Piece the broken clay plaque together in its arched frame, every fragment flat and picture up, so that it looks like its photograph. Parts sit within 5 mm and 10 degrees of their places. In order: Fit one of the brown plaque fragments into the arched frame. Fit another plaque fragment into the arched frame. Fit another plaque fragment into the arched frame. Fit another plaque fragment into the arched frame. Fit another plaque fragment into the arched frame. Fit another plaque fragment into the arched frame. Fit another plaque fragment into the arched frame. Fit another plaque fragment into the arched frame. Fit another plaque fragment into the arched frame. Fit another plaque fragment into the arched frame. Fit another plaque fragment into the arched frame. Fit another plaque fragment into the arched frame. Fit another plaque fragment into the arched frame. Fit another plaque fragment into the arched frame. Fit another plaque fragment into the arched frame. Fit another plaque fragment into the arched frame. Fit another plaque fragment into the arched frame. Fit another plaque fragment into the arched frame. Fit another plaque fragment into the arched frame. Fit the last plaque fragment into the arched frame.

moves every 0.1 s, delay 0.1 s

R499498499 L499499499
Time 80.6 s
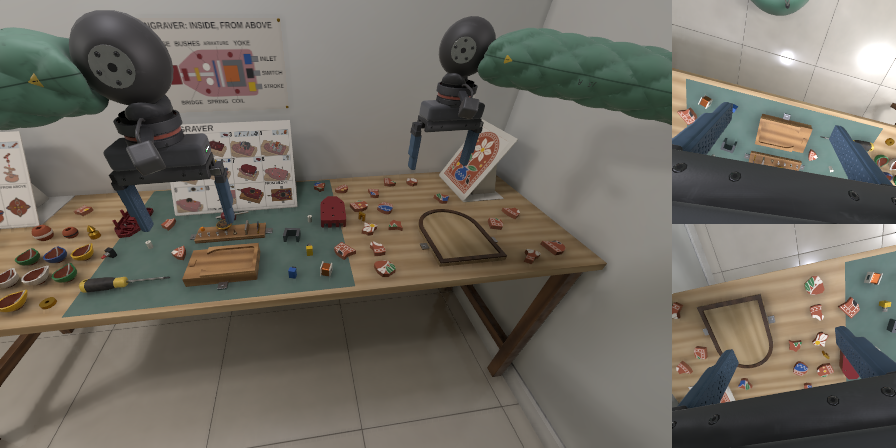C538 R556567390500600500401500483110e662530324 L443566335500600500401500483110e327529291

R499496499 L499496499
R499490499e497492504 L499490499e501494502
R499482498e497484504 L500483498e501486502
R499475498e496479505 L500476498e501481503
R499472498e496478505 L499472498e501480503
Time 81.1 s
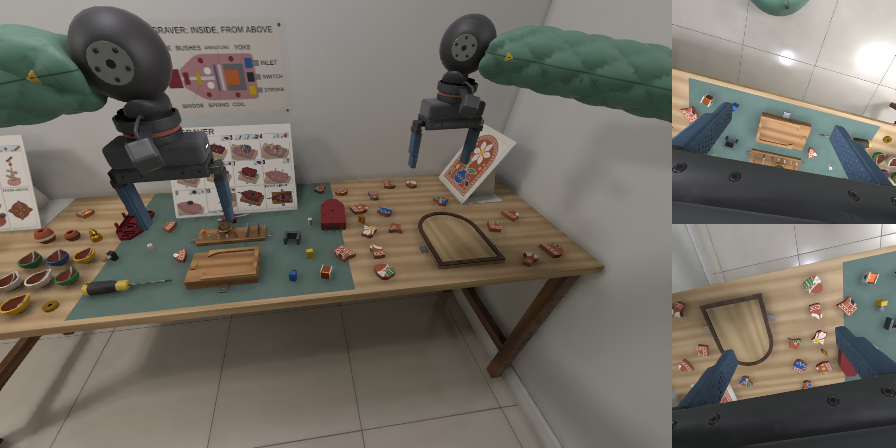C538 R556567390500600500401500483110e662531324 L443565335500600500401500483110e327529291

R499473499e496477505 L499473499e501479502
R499476499e496479505 L499477499e501481502
R499478499e496480505 L499478499e501482503
R499477499e496479505 L499477499e501481503
R499476498e497478504 L500476499e501480502
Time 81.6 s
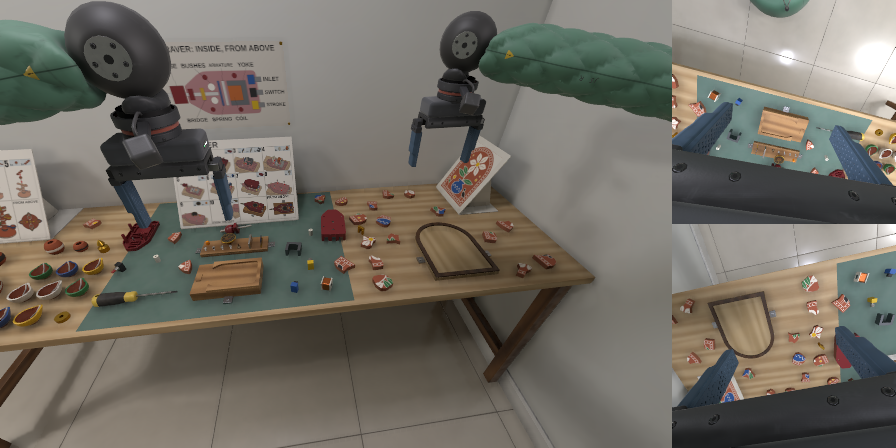C538 R556566390500600500401500483110e662531324 L443564335500600500401500483110e327529291

R500478498e497480504 L500479498e501483502
R500484498e497484505 L499485498e500487502
R499490499e497488505 L499491499e500491502
hold
R499499499
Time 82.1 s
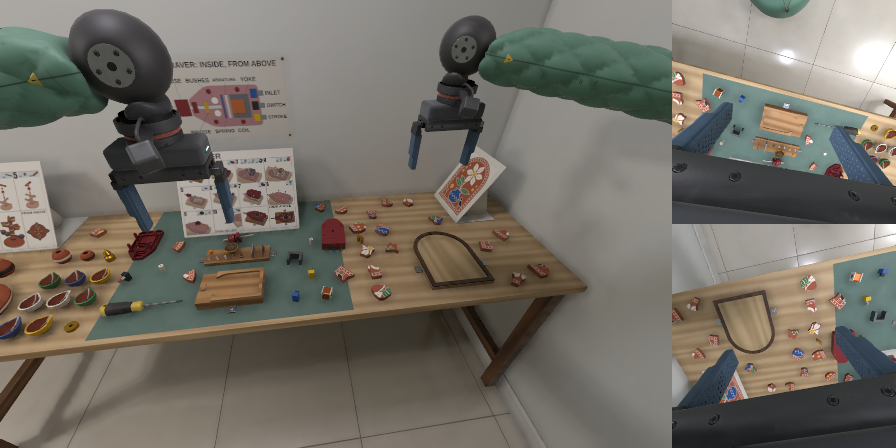C538 R556567390500600500401500483110e662530324 L443566335500600500401500483110e327529291

hold
L499498498
hold
B502501495
B505502486
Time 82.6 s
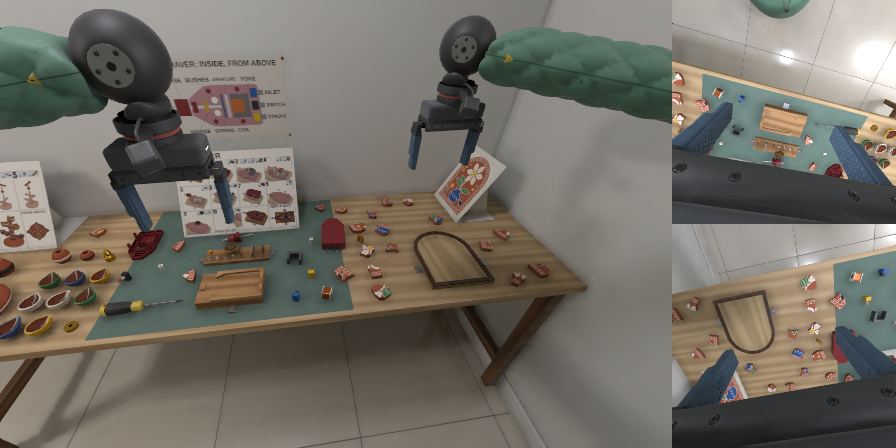C538 R556567390500600500401500483110e662530324 L443565335500600500401500483110e327528291

B510504474
B514506463
B519508451
B523509441
B525510434
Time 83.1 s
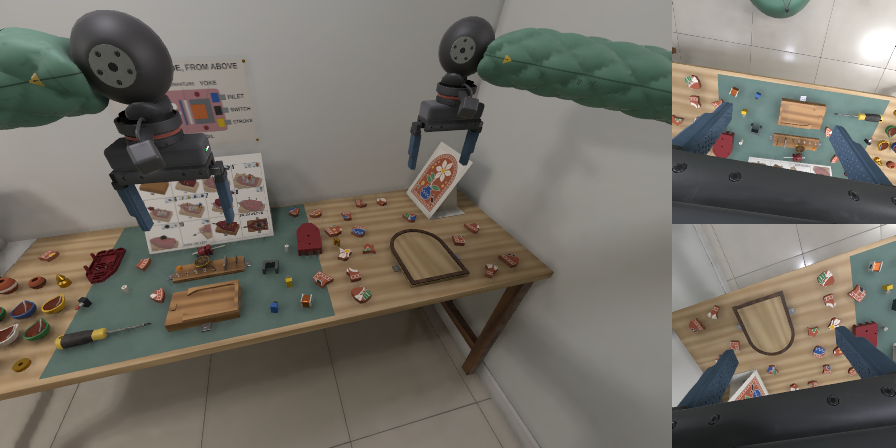C538 R556567391500600500401500483110e661530327 L443565336500600500401500483110e326529287

B528511426
B530512423
B531512418
B531512419
B531512420
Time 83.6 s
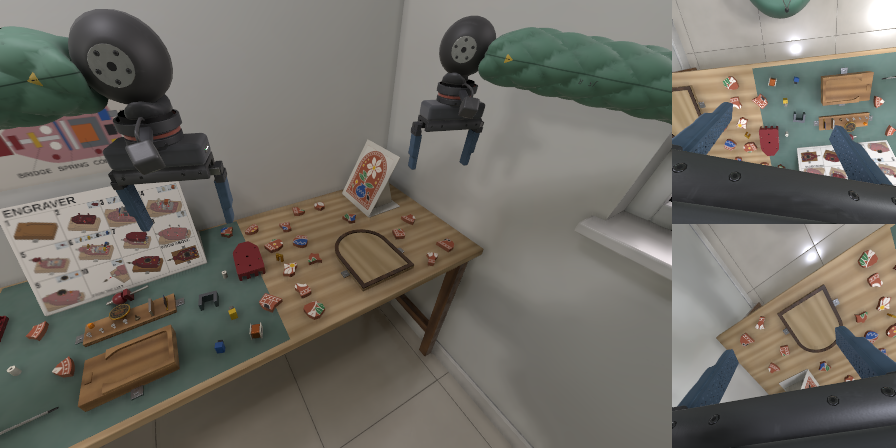C538 R556567390500600500401500483110e660530327 L443565335500600500401500483110e326528284

B529511423
B526510431
B524510437
B521509446
B517507455
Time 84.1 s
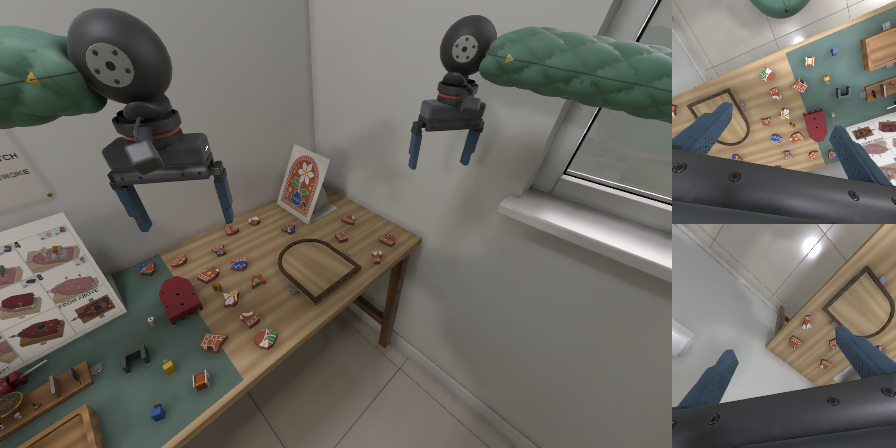C538 R556567390500600500401500483110e661530326 L443565335500600500401500483110e326528286

B512505468
B508503479
hold
hold
hold
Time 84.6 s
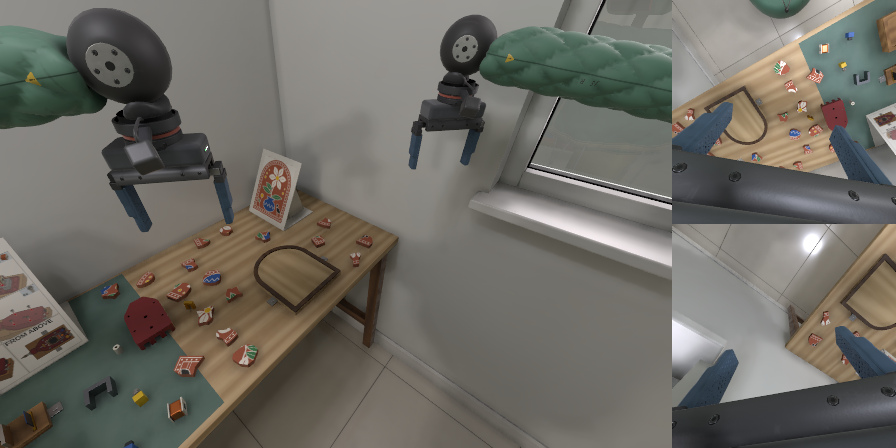C538 R556567390500600500401500483110e662530323 L443565335500600500401500483110e327528290

hold
hold
hold
hold
hold
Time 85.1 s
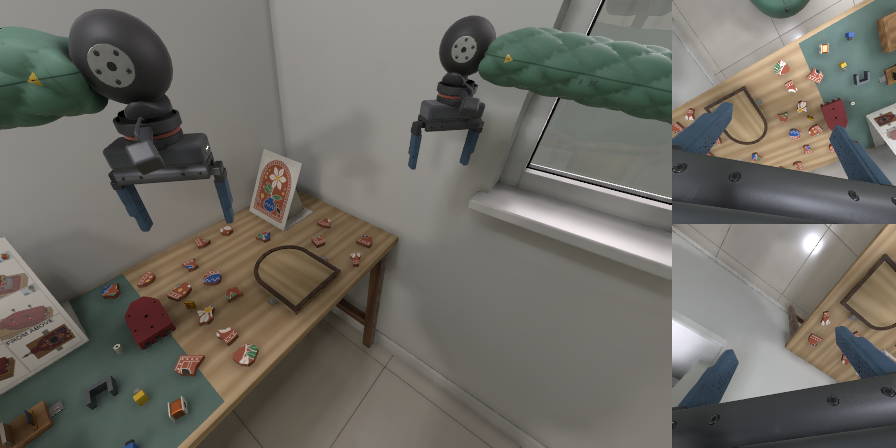C538 R556567390500600500401500483110e662530324 L443565335500600500401500483110e327528291

R499499498 L498499498
R495502497500501500500 L495502497500499500500
R489506494500504500500 L489507495500498500500
R475512488500509500500 L475514490500496500500
R460519482500514500460 L460521485500494500460
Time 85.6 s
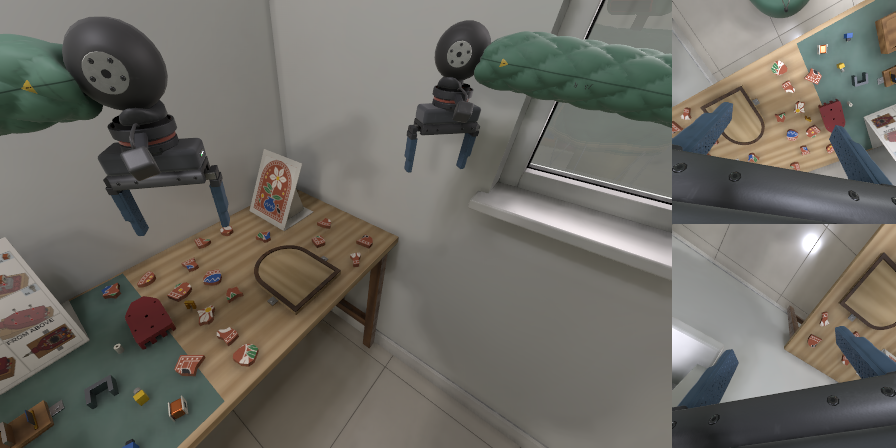C538 R553569389500600500401500487110e661530325 L440567334500600500402500481110e325530289

R447525477501518499460e471496530 L447527479501491499460e467525442
R439531473501521499460e464495535 L439533476501490499460e466527429
R437535472500522500467e459499538 L437537474500489500479e469529425
R439540472500522501500e456504539 L440541473500489500500e477530425
R440544474500522501500e450507541 L443544473500489501500e482527421
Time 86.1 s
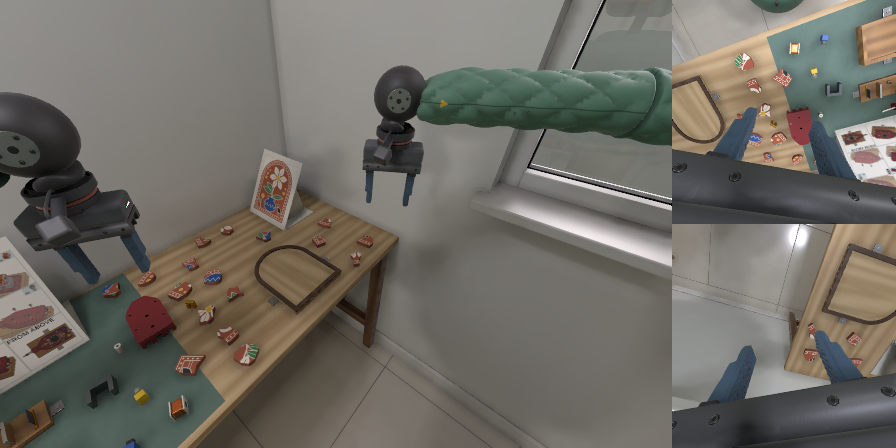C537 R525585377501600500402501522067e648528340 L412584324501600500406501465060e310542257

R440548473500522501500e445510541 L444548471500490501500e488524420
R440548474500522501500e441514540 L446548469500490501500
R440549473500522501500e436519539 L447549466500489500500
R439550472500522501500e433523537 L448550464500489500500
R439550472500522501500e429525533 L450550462500489501500
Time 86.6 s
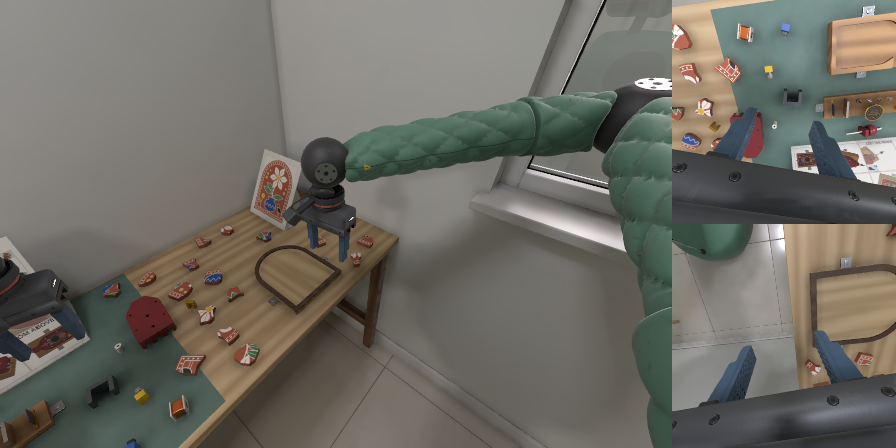C537 R492612363501600500419501559067e620533360 L383611308501600500415501447060e305554212

R440548473501522501500e429527528 L453548461500490501500
R440547474501523501500e426530524 L454547458500489501500
R441542474500522501500e426531518 L456543456501489501500
R439540473500522501500 L457540453501489500500e522492441
R439536473500522501500 L458535451500489500500e523490446
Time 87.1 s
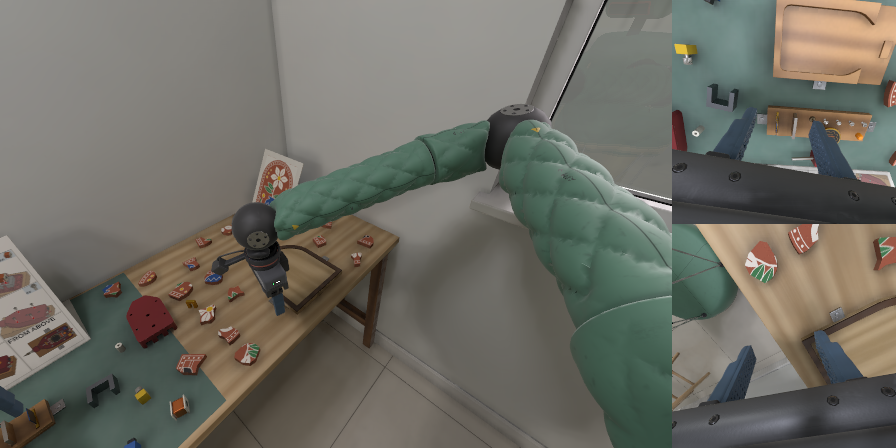C537 R461635350501600500449501586067e583545374 L358636286500600500427500432060e314555174

R439531474501522501500 L459530450500489501500e524487451
R439526474501522501500 L461525449500490501500e526491454
R440519474501522501500 L462519448500490500500e528491455
R442511475500522501500 L463512448500490500500e529490458
R448506477500519501500 L468506453500491501500e527493464
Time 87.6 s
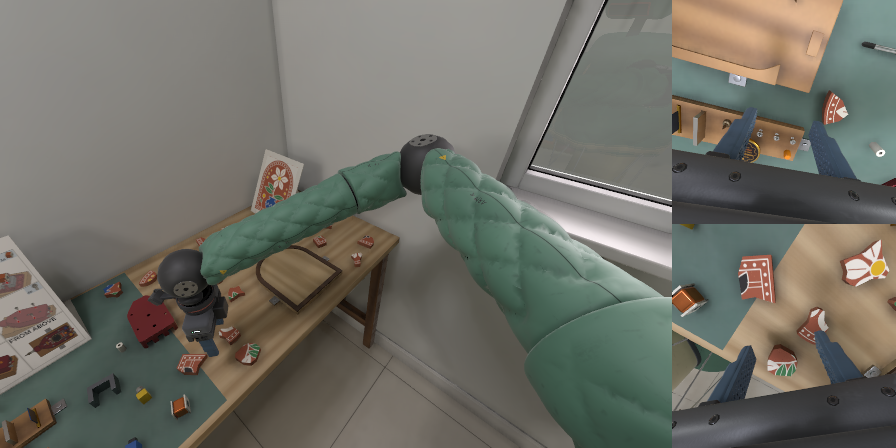C537 R429651336501600500486500599067e547560376 L337651260501600500441501419060e329550145

R461506483500515500500 L477505464500493501500
R477507490501509500500 L487506478500495500500
R489506496 L494506490
R497505499500501501500 L498505497
R501503500
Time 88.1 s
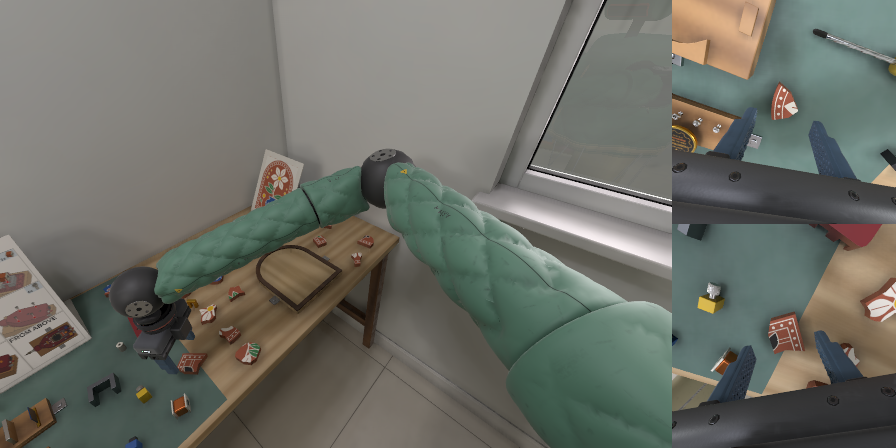C537 R414654330501600500505500600067e528565373 L328655248501600500449501414060e339547133

L501500499
hold
hold
L501498500
hold
L502497500
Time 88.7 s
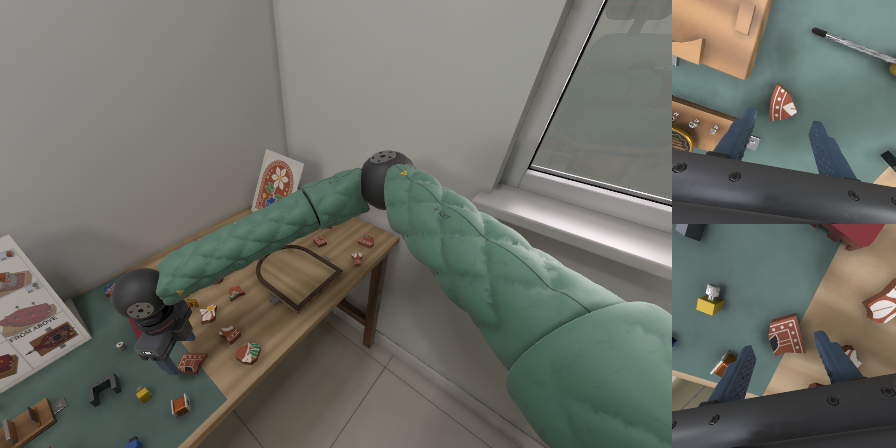C537 R414655330500600500505500600067e528566373 L328656247501600500449500414060e339547133

R502497500 L503497500
L502497500
hold
R502499499
hold
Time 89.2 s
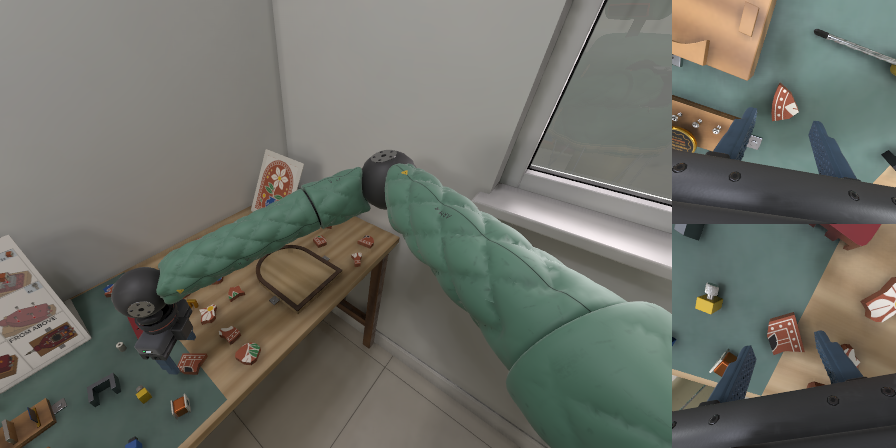C537 R414655330500600500505500600067e528566373 L328655248501600500449500414060e339547133

R501500499500500500487 L501500500500500500488
R500505499 L502505499
R500511499 L503510498e494506507
R500514499 L503513497500499501500
R500513499500499500500 L503513497
R500512499 L503511497
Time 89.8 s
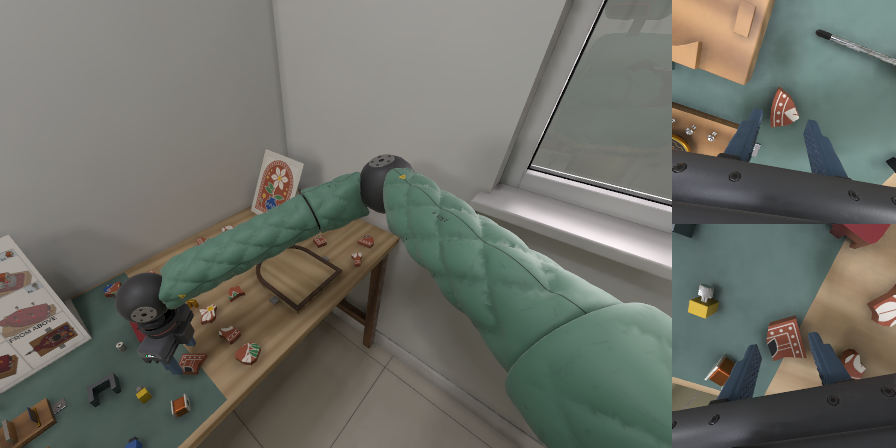C537 R414659330500600500505500600054e528569372 L329659247500600500450500414048e338548134

R501510499 L502509499
R501506499 L501506499
R501503499 L501503499
L501500499
hold
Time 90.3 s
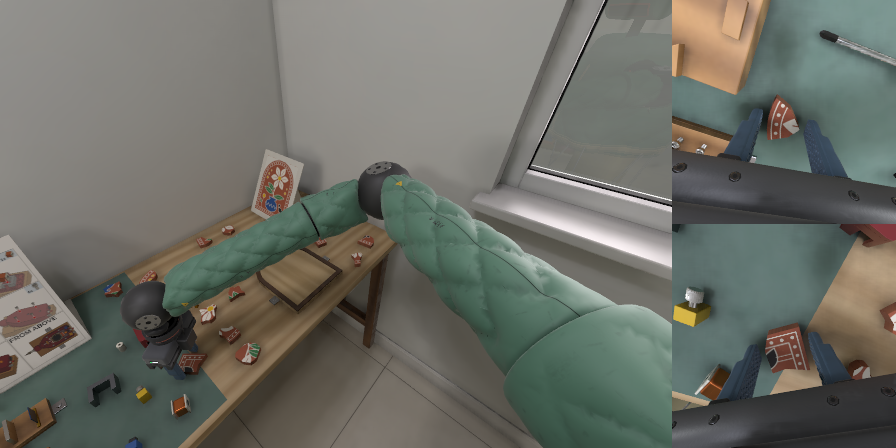C537 R414664330501600500504500600054e527572372 L329664247500600500450500413048e336548136

R501499500500500500460 L501499499500500500460
R501499500500500500460 L501499499500500500460
R501499499501500500460 L501498500500500500460
R501498499501500501490 L501498500500500500465
R501498499500500500490
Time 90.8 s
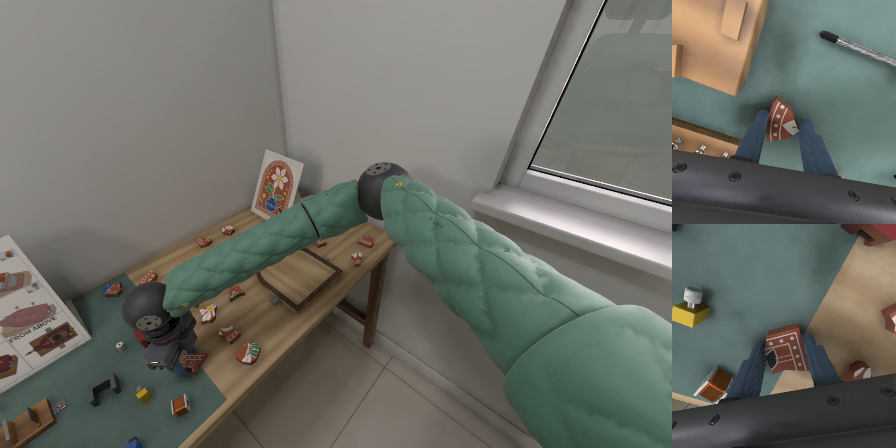C537 R414664330501600500504500600042e527572372 L329665247500600500450500413035e336548136

R501498500500500500490
R501498499500500500500
hold
R501499499
hold
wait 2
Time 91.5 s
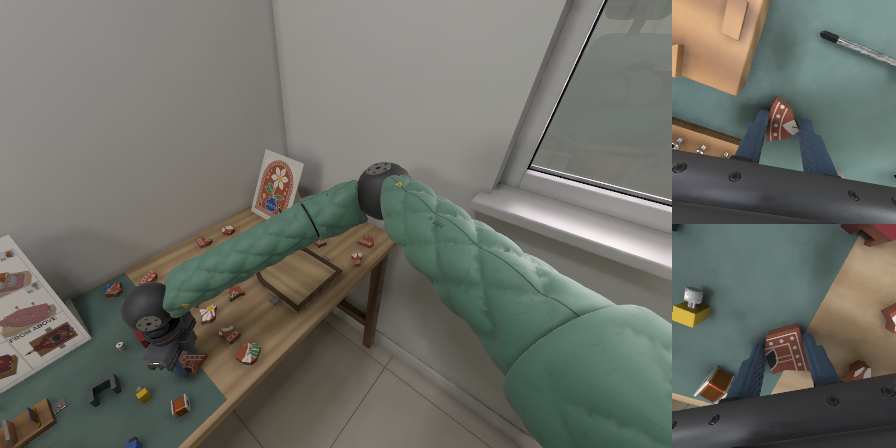C537 R414664330500600500504500600042e527572372 L329665247500600500450500413035e336548136

hold
hold
L500498498
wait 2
R501497500 L501497499
R501490500 L501490499e501504498
R501481499 L502482499
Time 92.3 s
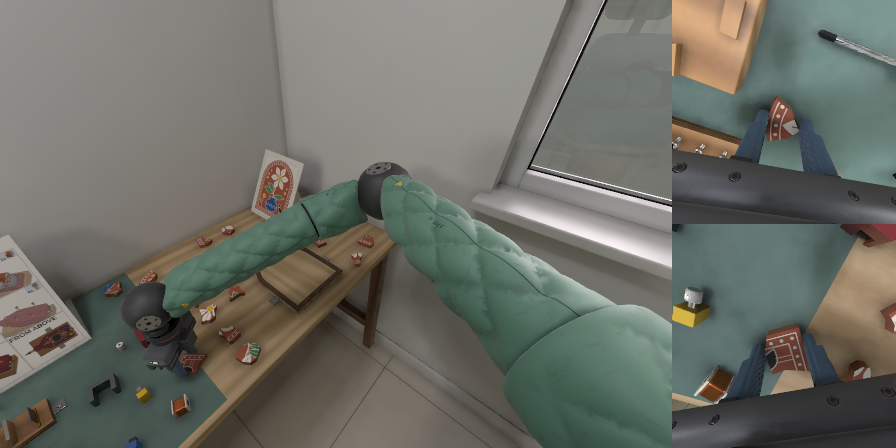C537 R414664330500600500504500600042e527572372 L329664246500600500450500413035e336548136

R502471500500501500500 L503472500501499500500
R505465502500503500500 L506466503500498500500e504498495
R514468511500510500500 L513468513500496500500
R523477520500518500500 L521477525500493500500
R533488529500527500500 L531488538500490500500e472512534
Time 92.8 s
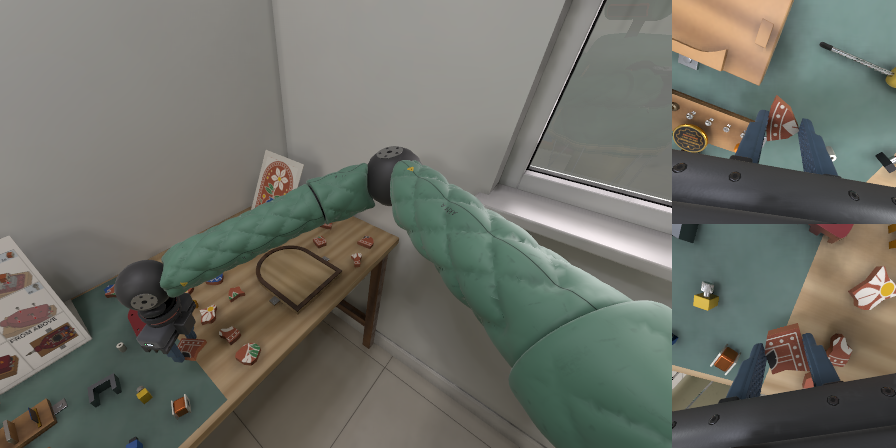C537 R417650334500600500515499599042e531564374 L333651251500600501454501411035e340548133

R540495535500532500500 L537495545500488500500e465515547
R544498539500535500500 L540498549500486500500e461515556
R545498540500536500500 L542498550500486499500e461514563
R545499538500536500500 L542499548501486500500e464512568
R546498539500537500500 L543499549501486500500e466511573
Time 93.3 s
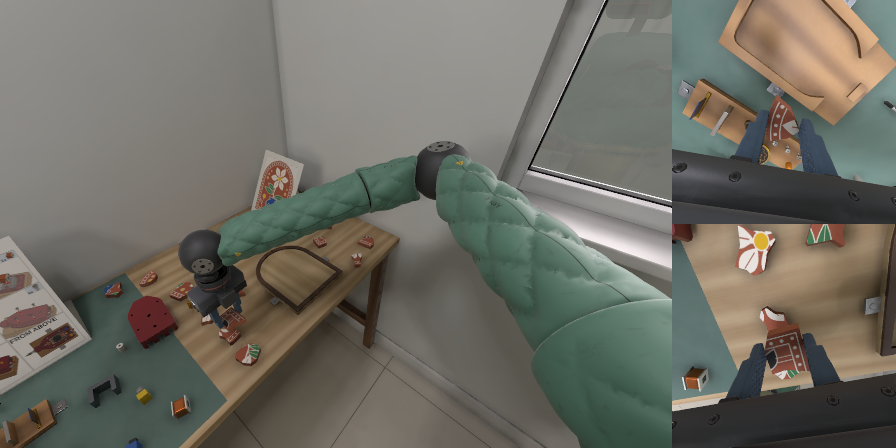C537 R438649352500600500568500574042e555563376 L352649274500600500475500403035e323554154

R545497539500537500500 L543497549500486500500e469509580
R545498539501536500500 L542498550500486499500e473507583
R544499539501535500500 L541498549501486499500
R544498538500535500500 L541498548501486500500
R546498539500537499500 L542498549500485500500
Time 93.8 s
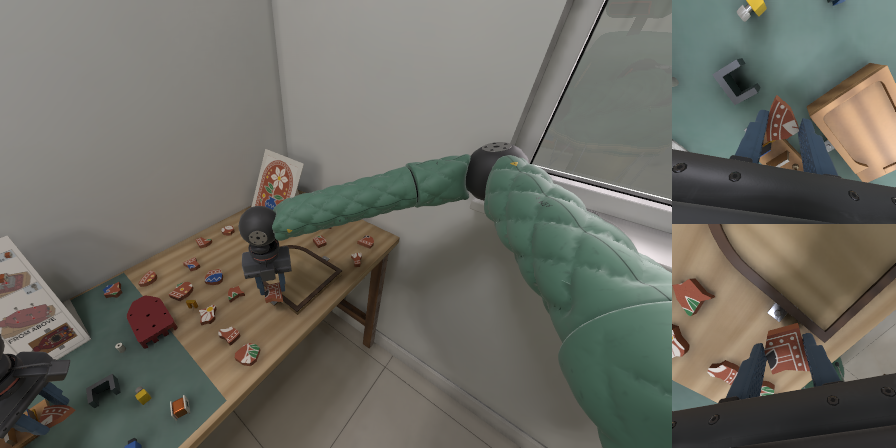C537 R461648373500600500599500517042e581563374 L373649300500600500501500400035e308558193

R546499539500536499500 L542498549500486500500
R544499539500536500500e533500491 L541498549500486500500e500501586
R543499538501535500500 L541498548501486500500
R541502535501532500500 L541498549501486500500
R536507530500528500500 L542498548501486500500
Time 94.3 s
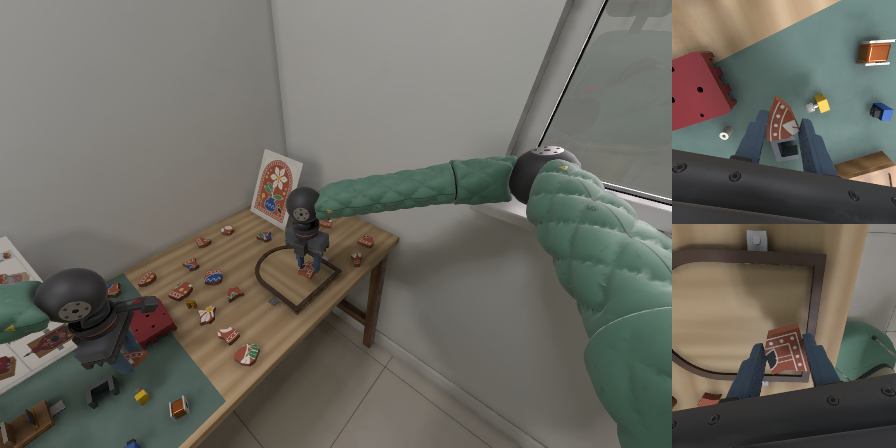C538 R483649393500600500588500453042e602563369 L394648325500600500527500404035e306559237

R525512520500520500500 L538498544500487500500
R514515511501511500500 L531498537500490500500e517501557
R505513504501504500500 L520499523501493499500
R502509500 L511498512
R500504498 L505498503501499500500
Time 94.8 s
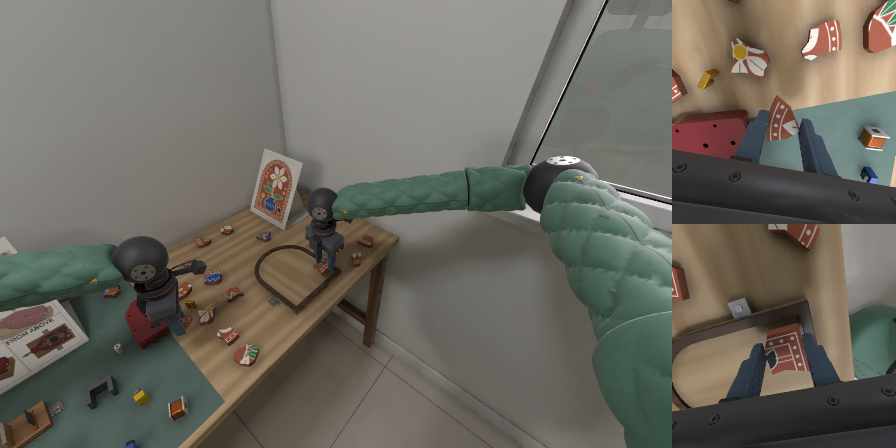C538 R492656400500600500574500432042e609567365 L409648344500600500544500410035e313560266

R501500498500500500500
R501499499
hold
hold
hold
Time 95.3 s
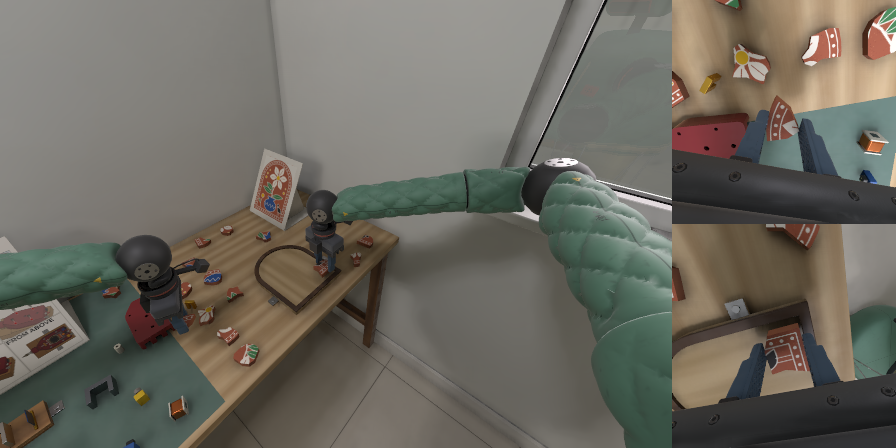C538 R492657400500600500574500432042e609568366 L410648345500600501544500410035e314560268

hold
R500498498
hold
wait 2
R502500500
R503501499500501500500
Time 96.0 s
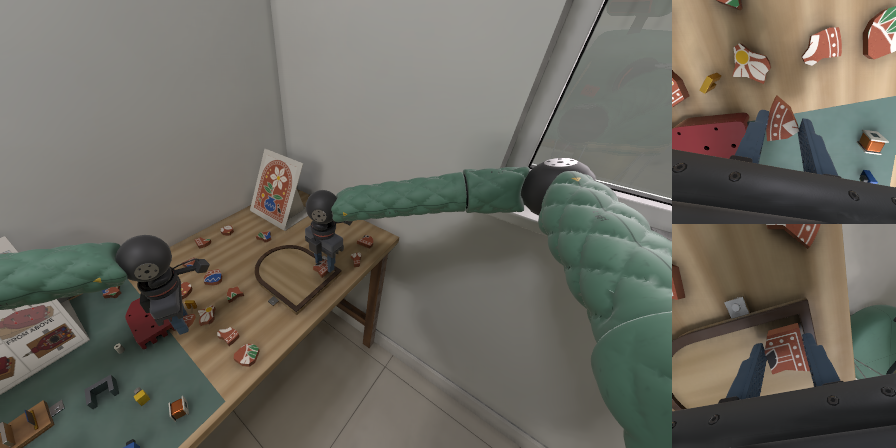C538 R492656400500600500574500432042e609568366 L409648345500600501544500410035e314560268

R503503499 L501498499
R502504499
R501507499
R501509499
R502506500
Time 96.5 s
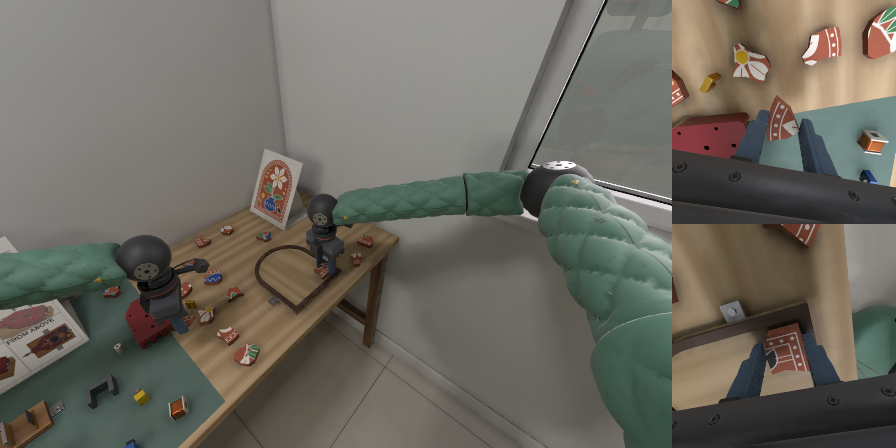C538 R492660400500600500573500432042e609569365 L409648345500600501544500410035e314560268

R503502500
hold
R502499499500500500510
R501499499500500500505e495500502
hold
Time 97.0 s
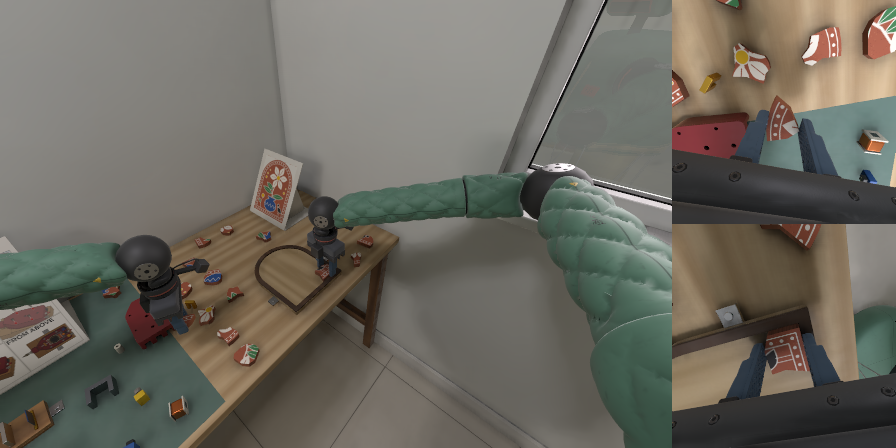C538 R493661400500600500573500432049e609570365 L409648345500600501544500410035e314560268

hold
hold
hold
R501490499 L503498503
R501482499 L506498508
R500475498500497501500 L513498520
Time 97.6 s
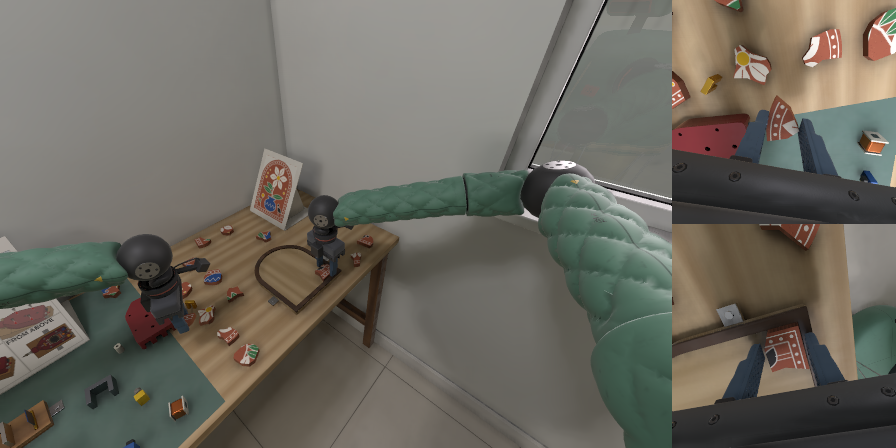C538 R493659400500600500573500432047e609569365 L410648346500600501544500410035e314560269

R500475494500493500534 L519499532
R498482487500485500500 L526498543
R496491480500477500500 L529498548e529502553
R494496473500469500500 L531498551e533500555
R493498469500464500500e493497503 L532498553
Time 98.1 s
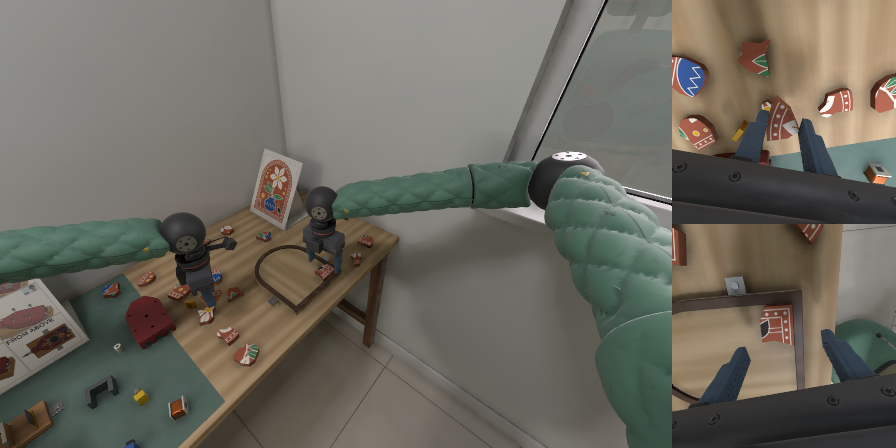C538 R491651394500600500588500453081e611564365 L421648366500600500544500410035e323561287

R493499467500463500500e493497503 L531498552
R493497467500462500500e493496503 L531497552
R493499467500462500500e492500503 L531499552
R493499467500461500500e492501503 L532498553
R493499468499463500500e490500504 L531498551
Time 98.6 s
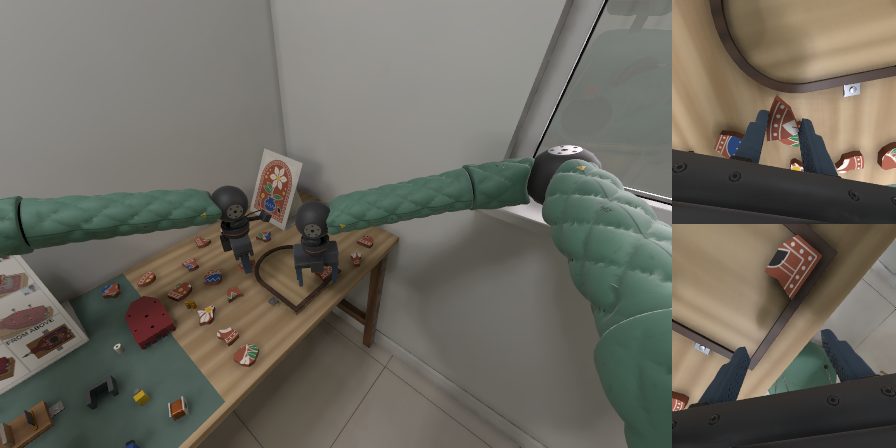C538 R487651376500600501597500526081e608562366 L438649396500600500544500410035e345562316

R493499467499462500500e490499504 L531499551
R492498467500462500500e489500504 L527503547
R493498468500462500500e488499504 L523506540
R492499467500462500500e486498505 L516513527
R492498468500463500500 L509515515
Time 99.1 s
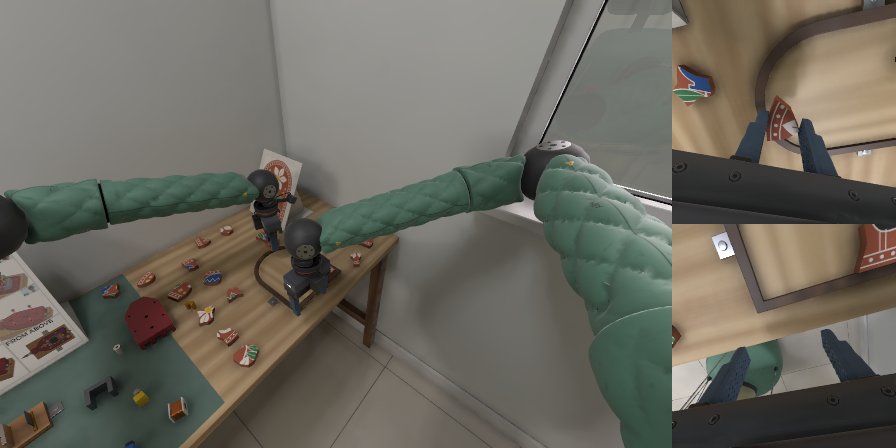C538 R483651361500600500563500578081e603560367 L451651417500600500544500410035e362564329

R493498471500467500500 L502514505
R494498475499472500500 L500509501
R496499482499481500500
R497499491500490500500 L500501499
R499499496500496500500
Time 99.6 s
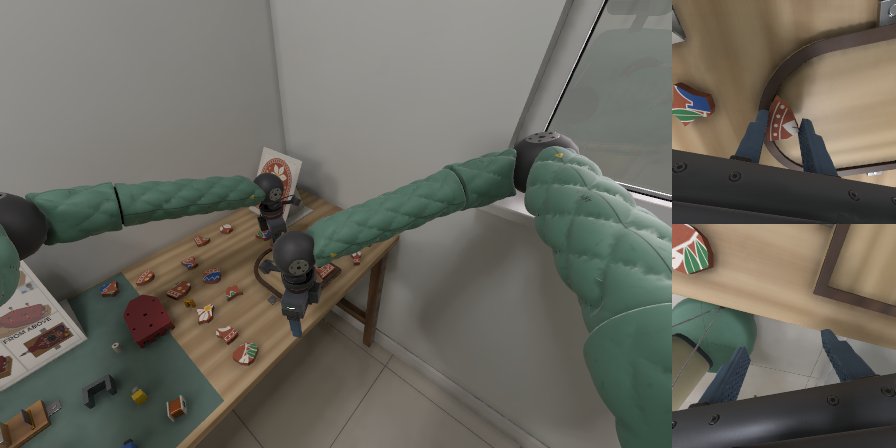C538 R480649349500600500519500598081e598557369 L452655420500600501544500410035e366567332

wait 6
L500498499
hold
hold
L500499498500499500500
L500501497
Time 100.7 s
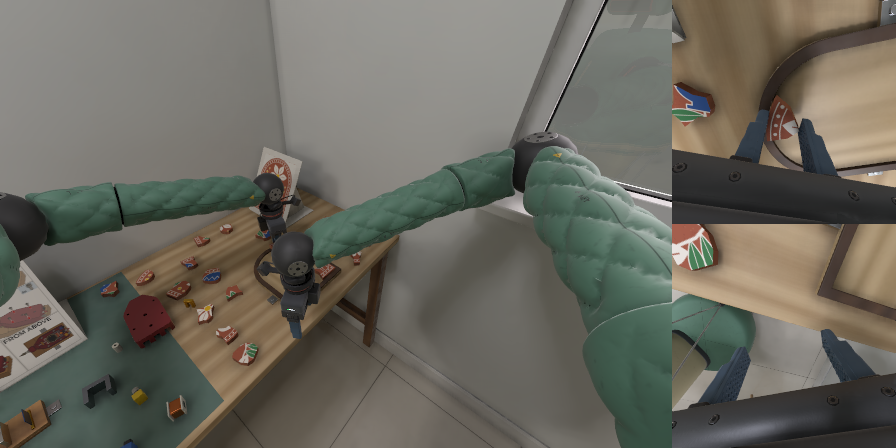C538 R480649348500600500517500599081e598557369 L452655420500600501544500410035e366567332

L500502497
L500504498
L500507499
L501509499
L500506500
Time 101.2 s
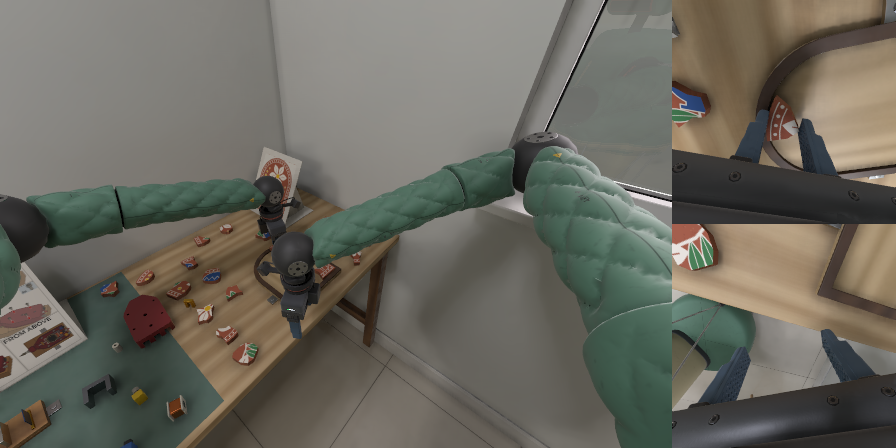C538 R480649348500600500517500599081e598557369 L452657419500600500545500411035e366568332

L500502501
hold
L500499499500500500510
L500498499500500500505
hold
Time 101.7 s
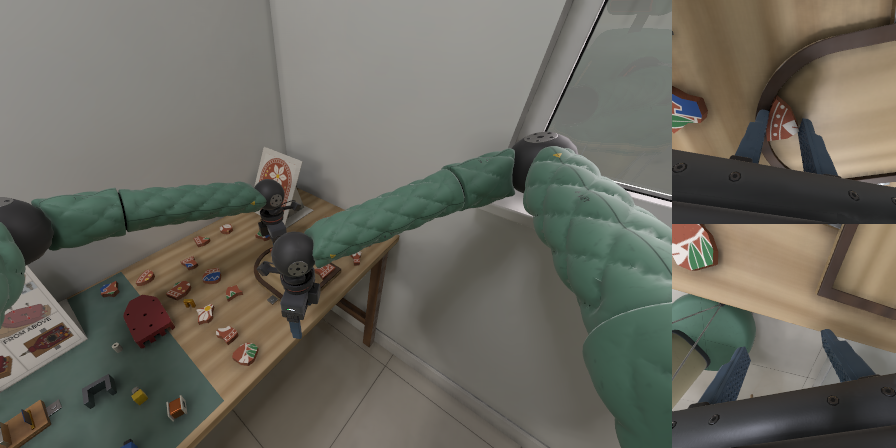C538 R480649348500600500517500599081e598557369 L452660420500600500545500411035e367569332

hold
hold
hold
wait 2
R501499497 L500491499
R502499494 L501482499
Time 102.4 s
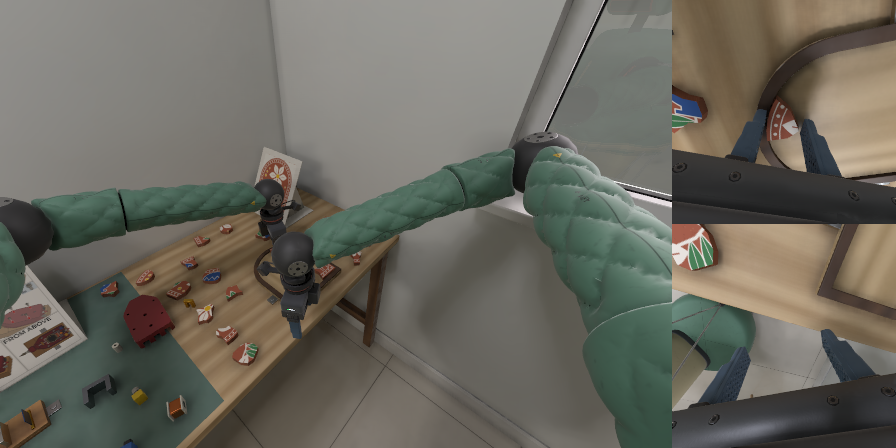C538 R480649348500600500517500599081e598557369 L452660420500600500545500411040e367569332

R504498486 L504475500500502500500
R506498480 L511475501500504500532
R507499477 L525482504500509500500
R507500476 L539490508500515500500
R505500483 L551497511500520501500
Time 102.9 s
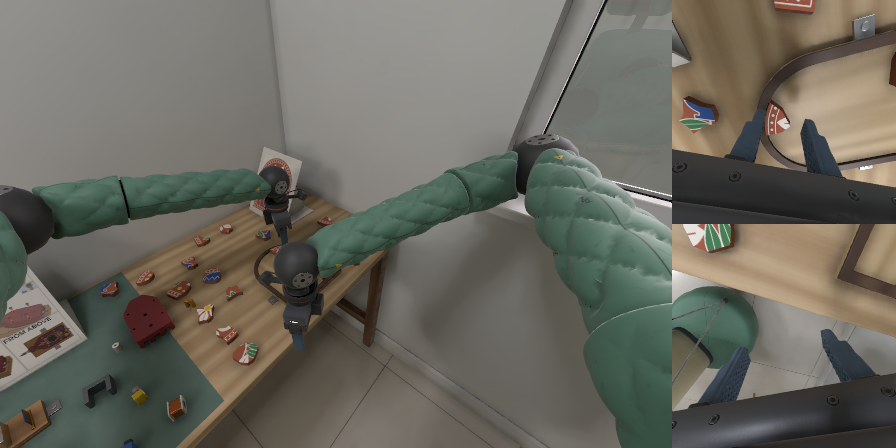C538 R482649340500600500517500599081e599558369 L459650422500600500536500407052e369565334

R503499491 L558499512500523501500
R501498496 L561499512500524500500
R500498497 L563498512500525500500e560508523
L562497512501524500500e563506522
L560497512501524500500e561507517
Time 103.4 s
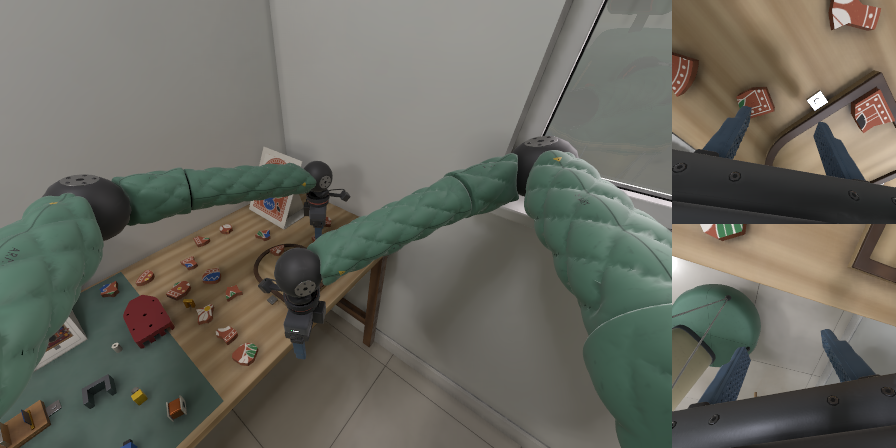C538 R483649336500600500517500599081e598558369 L489650428499600499495499400072e393567346

L561498512500525499500e565510515
L559499512500524499500
L558499512501523500500
L552500510501520500500
L539503507501515500500
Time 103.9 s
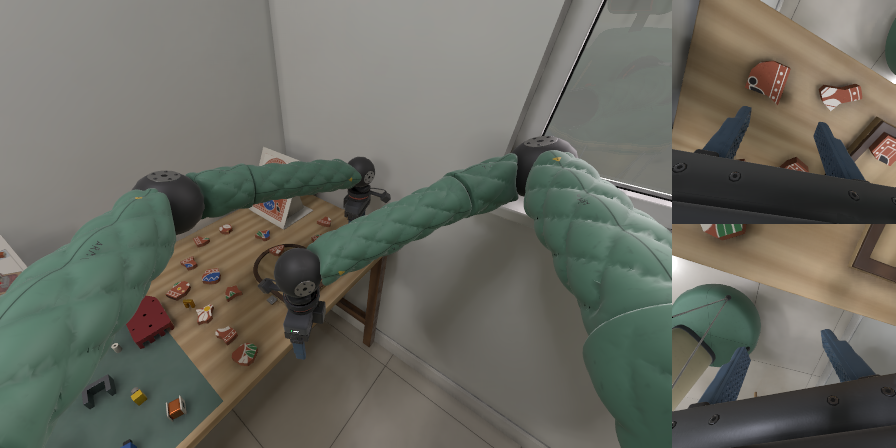C538 R483649336500600500517500599081e598558369 L520650435500600500453499412072e424568353

L522506504501510500500
L509506501
L502505500
L499502499
hold
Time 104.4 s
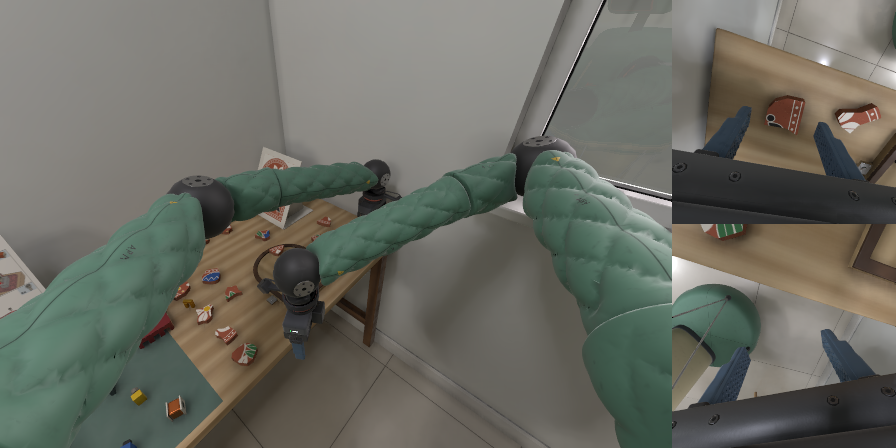C538 R482649336500600500517500599081e597558369 L529653437500600500443500418072e437571353

hold
hold
hold
hold
R498499498 L498498499
hold
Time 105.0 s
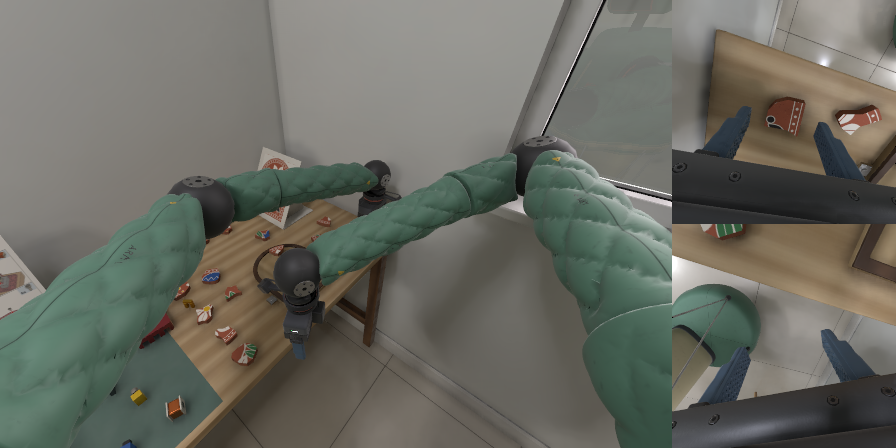C538 R482649336500600500517500599081e597558369 L529653437500600500443500418072e437571353

R498499499
R499499499
hold
hold
L498504499500500500487
L497510498
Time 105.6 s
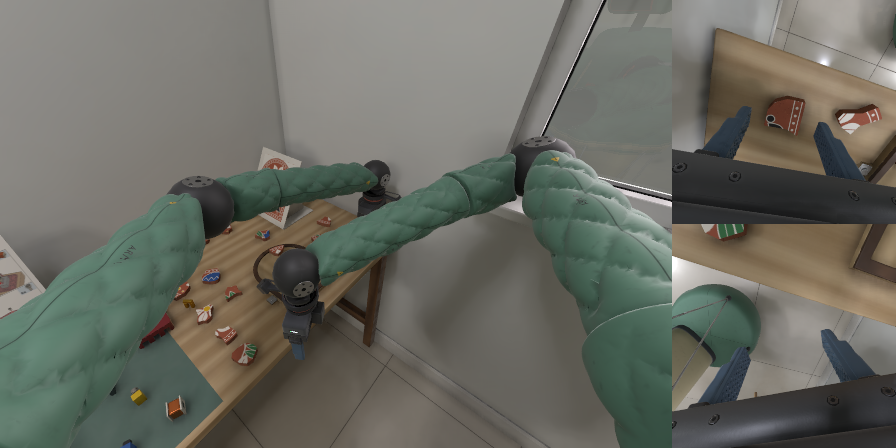C538 R482649336500600500517500599081e597559369 L529653437500600500443500418072e437571353

L497514498
R499499499 L497514499500499499500
L498512499
L498509498
L499506498
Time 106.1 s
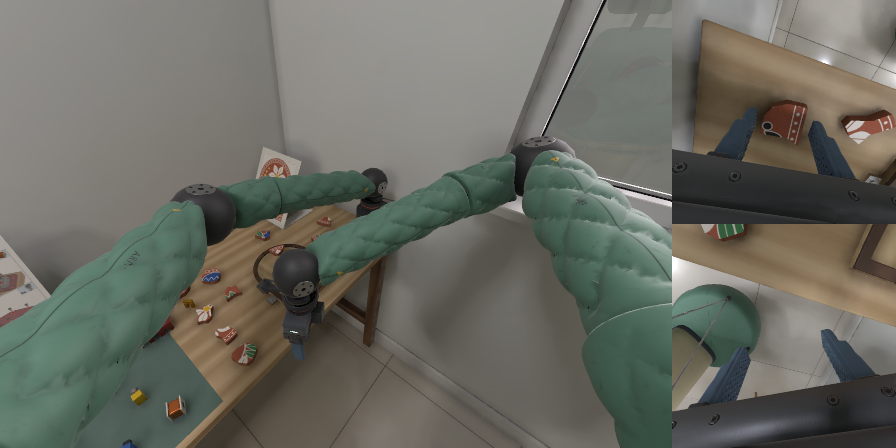C538 R482649336500600500517500599081e597559369 L528660437500600500444500417059e437575353

L499504498
hold
hold
L500498499500500500460
L500498499500500500460
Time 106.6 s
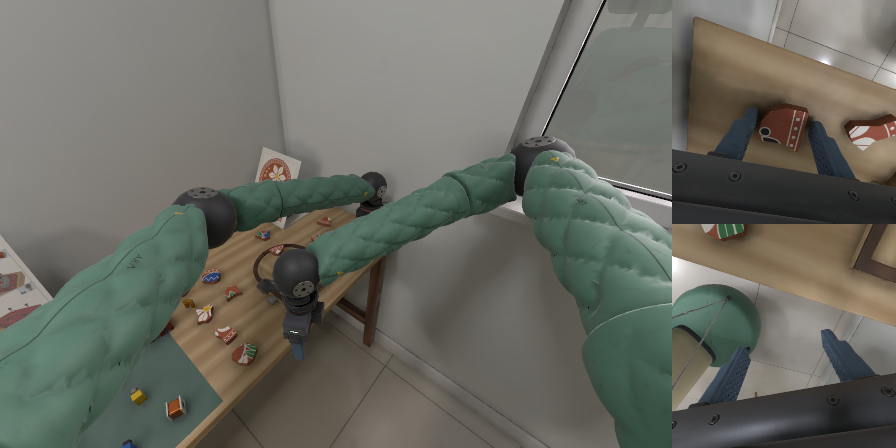C538 R482649336500600500517500599081e597559369 L528663437500600500444500417059e437577352

L499498499500500500460
L499498499500500500460
L499498499500500500490
L499498498500500500490
L499498498500500500490
hold
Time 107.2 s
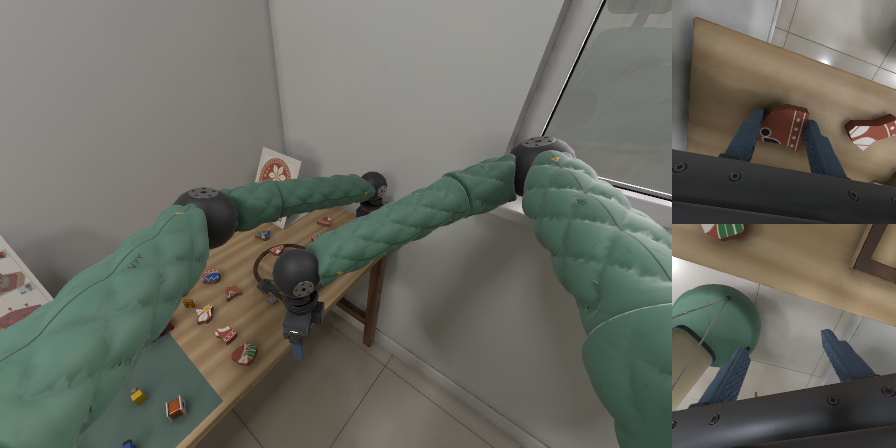C538 R482649336500600500517500599081e597559369 L528663437500600500444500417046e437577352

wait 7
L500498499
hold
L500498498
hold
hold
L499490499
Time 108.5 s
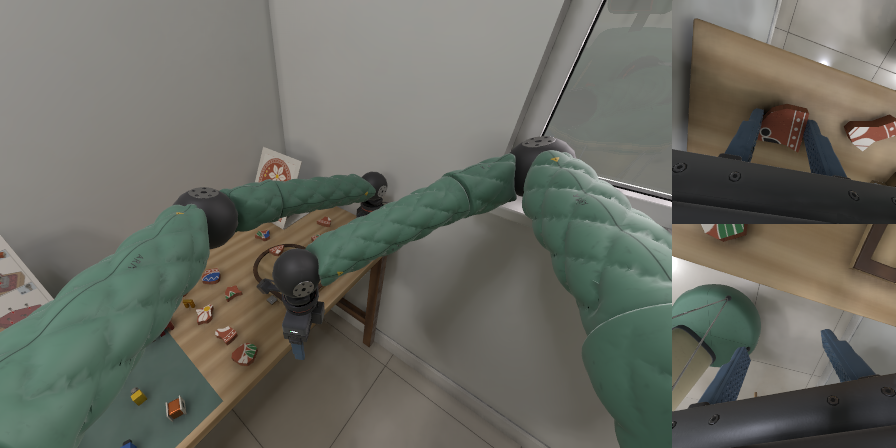C538 R482649336500600500517500599081e597559369 L528663437500600500444500417046e438577352

L499480499
L499469499501499500500
L498465497500497500500
L493467495500490500500
L489477492500482500500
